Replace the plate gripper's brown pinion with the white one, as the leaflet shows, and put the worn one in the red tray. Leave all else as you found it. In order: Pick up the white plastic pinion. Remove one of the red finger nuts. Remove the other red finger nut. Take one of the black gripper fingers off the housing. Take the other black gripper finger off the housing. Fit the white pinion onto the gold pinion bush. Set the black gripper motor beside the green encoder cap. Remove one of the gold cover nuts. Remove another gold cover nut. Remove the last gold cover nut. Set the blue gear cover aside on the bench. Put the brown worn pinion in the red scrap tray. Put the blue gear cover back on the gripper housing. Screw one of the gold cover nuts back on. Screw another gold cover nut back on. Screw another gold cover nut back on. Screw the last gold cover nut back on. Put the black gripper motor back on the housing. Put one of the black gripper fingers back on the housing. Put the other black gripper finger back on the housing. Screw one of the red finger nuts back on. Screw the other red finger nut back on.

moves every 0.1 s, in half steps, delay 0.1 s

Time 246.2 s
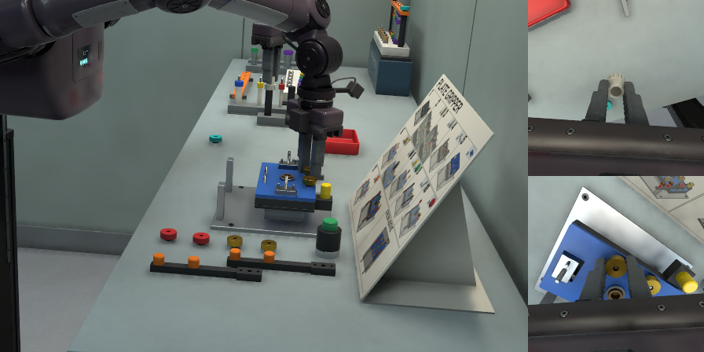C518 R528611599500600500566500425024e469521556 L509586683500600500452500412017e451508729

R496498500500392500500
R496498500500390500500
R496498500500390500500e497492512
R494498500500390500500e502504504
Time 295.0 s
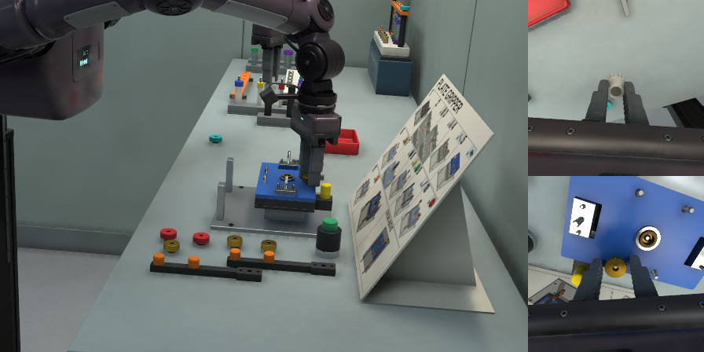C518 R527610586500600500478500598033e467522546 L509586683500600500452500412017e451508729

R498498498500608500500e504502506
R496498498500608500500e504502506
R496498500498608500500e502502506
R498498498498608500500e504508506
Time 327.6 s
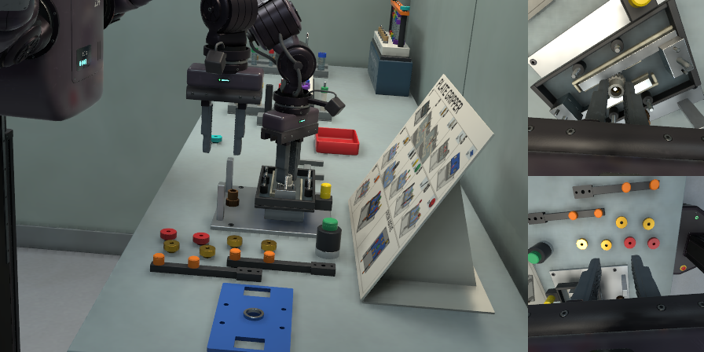C518 R490586543500600500400500506036e425506508 L518613593500600500437500422017e481518655

L498498504
hold
L498498502500500500519
L498500502
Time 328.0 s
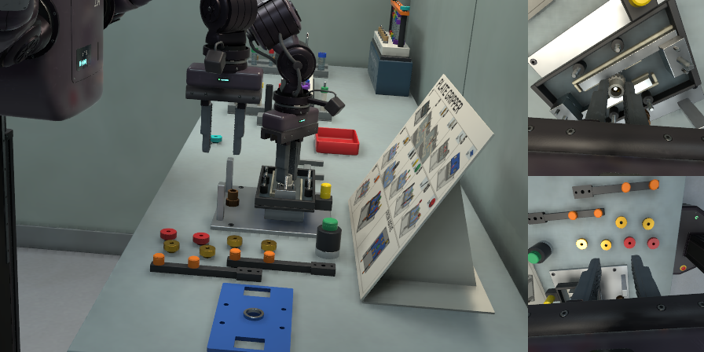C518 R489586544500600500400500506036e425506508 L518613593500600500437500422017e481518656

hold
hold
hold
hold
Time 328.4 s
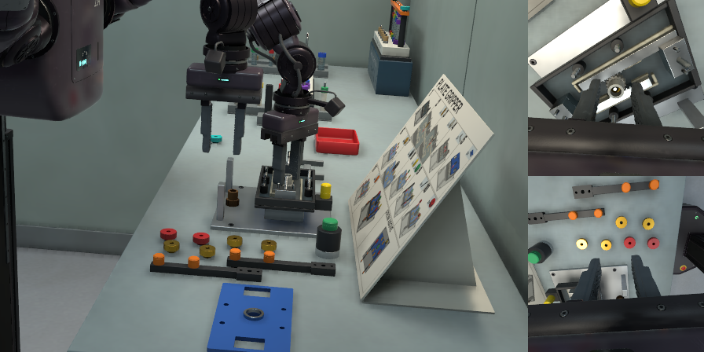C518 R489586544500600500400500506036e425506508 L518613593500600500437500422036e481518655

L498496504
L496476504500504500500
L492454503500510500500
L462456505500516500500
L425476506500520500500
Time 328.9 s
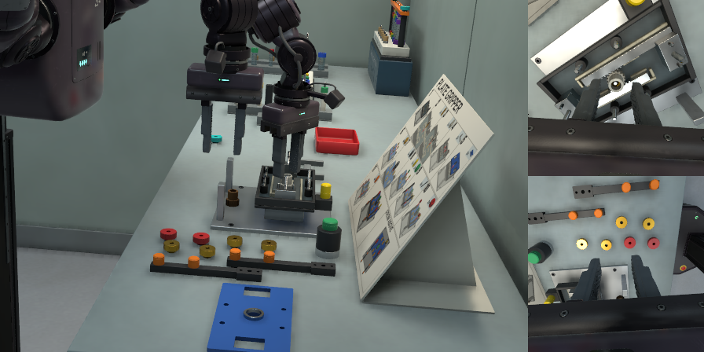C518 R490586544500600500400500506036e425506508 L517608593500600500435500424036e480515656

L409500509500520500500e498482524
L409522509500520500500e501494516
L429544507500522500500
L458556503500520502500
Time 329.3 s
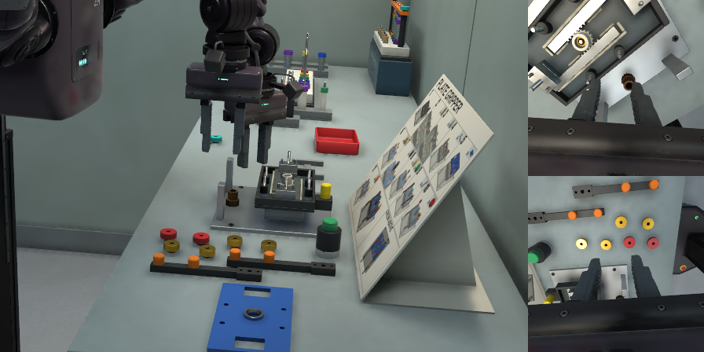C518 R489586544500600500400500506036e425506508 L499607594500600500424500435036e479511662

L480542502500514502500
L492516503
hold
hold
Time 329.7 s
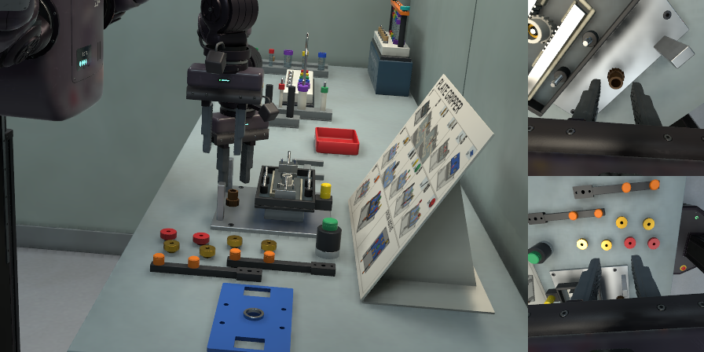C518 R490586543500600500400500506036e425506508 L494616594500600500417500444036e481515662

hold
hold
hold
L502500502
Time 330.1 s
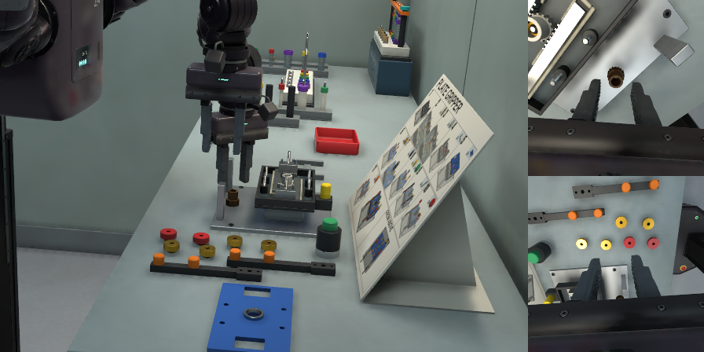C518 R489586544500600500400500506036e425506508 L493616594500600500417500444036e481515662

hold
hold
hold
L496514502
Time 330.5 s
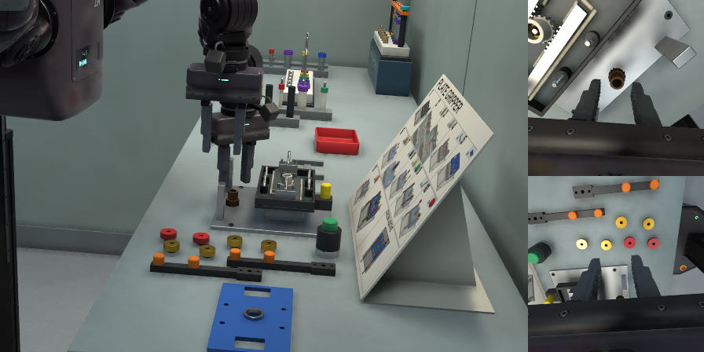C518 R489586544500600500400500506036e425506508 L494616594500600500417500444036e481515662

L496530502
L498532504
L498522504
L498510502
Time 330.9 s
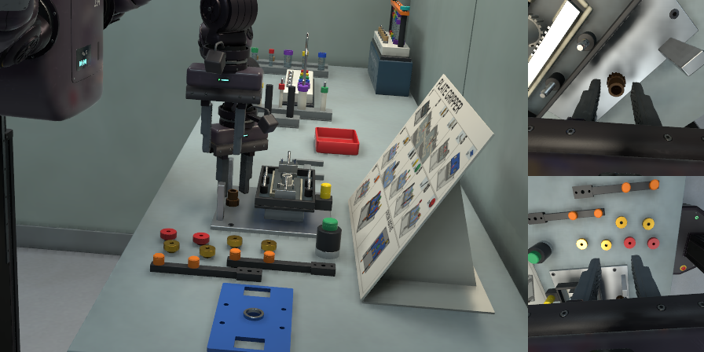C518 R489586543500600500400500506036e425506508 L494622594500600500417500444036e482518661

hold
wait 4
L498498504500500500464
hold
hold
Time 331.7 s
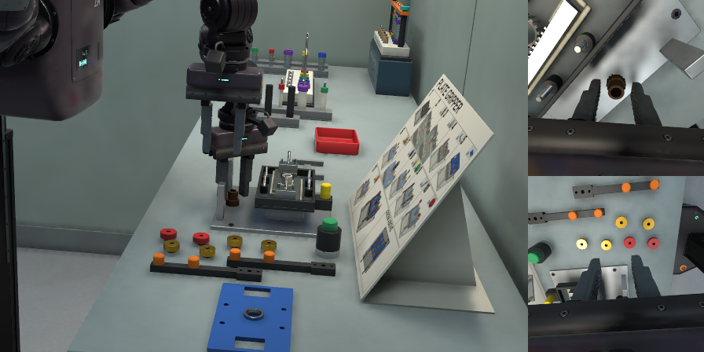C518 R489586544500600500400500506036e425506508 L494623594500600500417500444036e482519661

hold
hold
hold
L498492502
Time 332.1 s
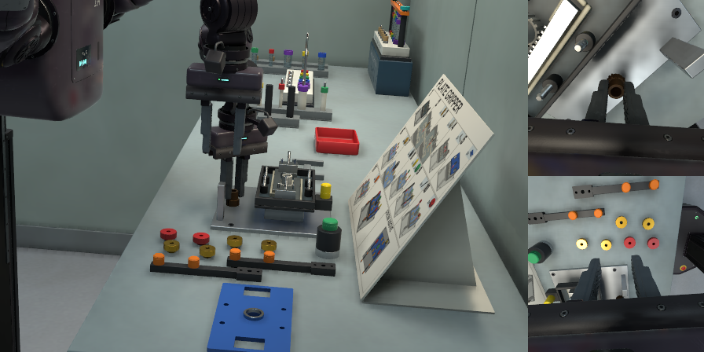C518 R489586544500600500400500506036e425506508 L493622594500600500417500444017e482519661

L498480502e494486498
L500468502
L500462504
L505458514
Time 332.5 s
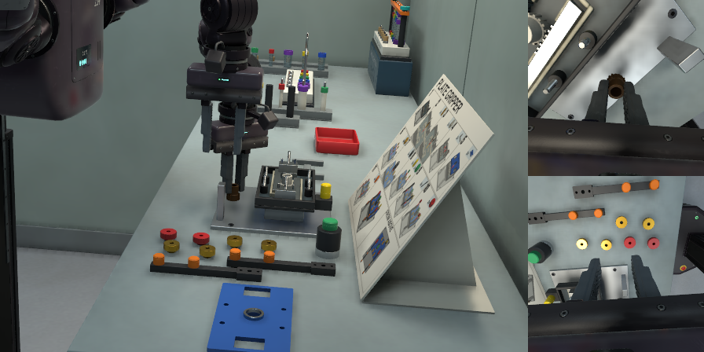C518 R489586544500600500400500506036e425505508 L494619594500600500417500444017e481516661

L516450533
L526454558
L538466579e493476564
L543478591e491480568
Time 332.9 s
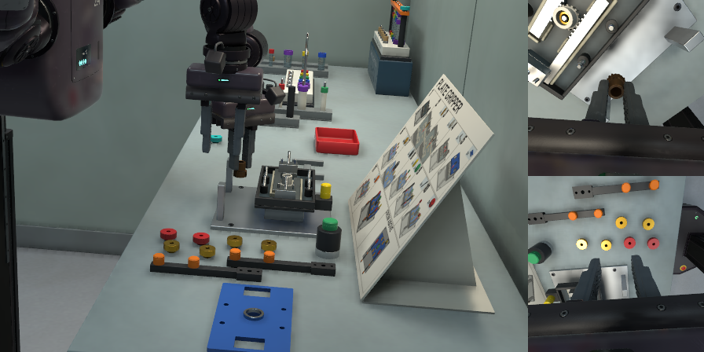C518 R489586543500600500400500506036e425506508 L497609601500600500417500444017e480510669

L545486594e491488566
L545492594
L547496594
L547498594
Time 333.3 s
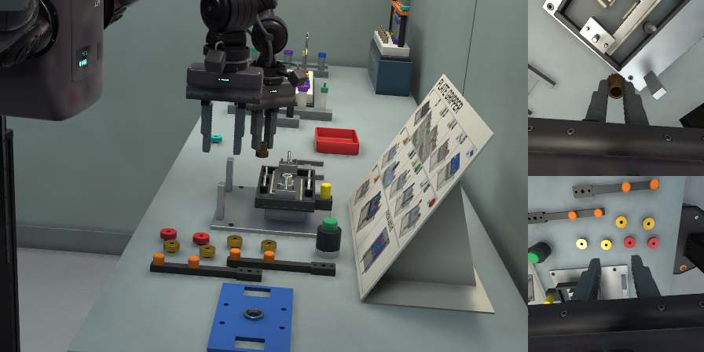C518 R489586544500600500400500506036e425506508 L507606621500600500417499444017e478507685

L547498594
L545498594e494516556
L545500596e494520552
L545500596e496526548
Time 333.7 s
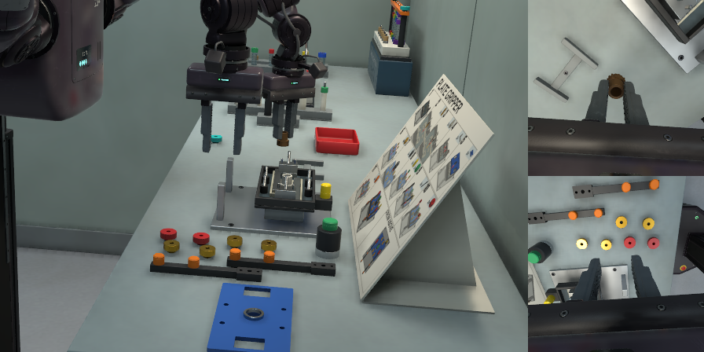C518 R489586544500600500400500506036e425506507 L518605642500600500417499444017e475509699

L545500594
L545500592
L545500592
L545500592
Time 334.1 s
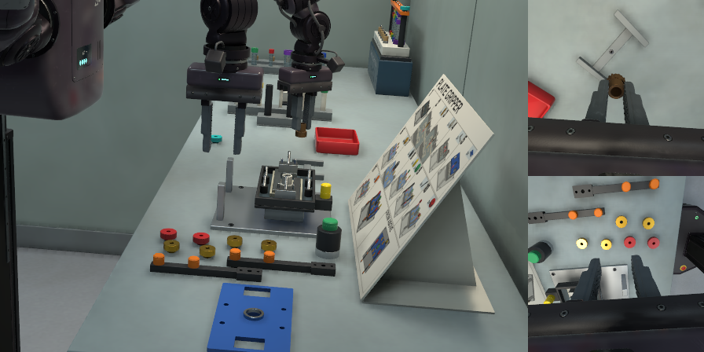C518 R489586544500600500400500506036e425506507 L528606663499600500417499444017e473513709

L547502594e501522516
L547502594
L545502594
L545504590
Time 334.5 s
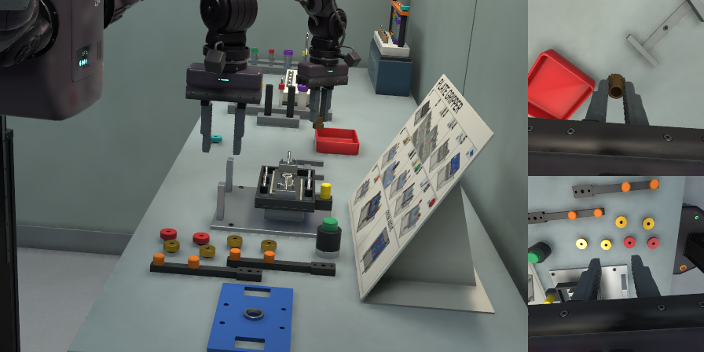C518 R489586544500600500400500506036e425506507 L539606684499600500417499444017e472517713

L545506590
L540508581e521530484
L533514567
L521512546
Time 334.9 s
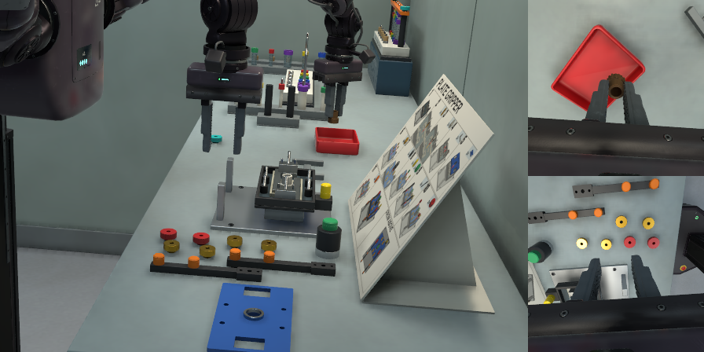C518 R489586544500600500400500506036e425506507 L549608704499600500417499444017e475521712

L507504519
hold
hold
hold
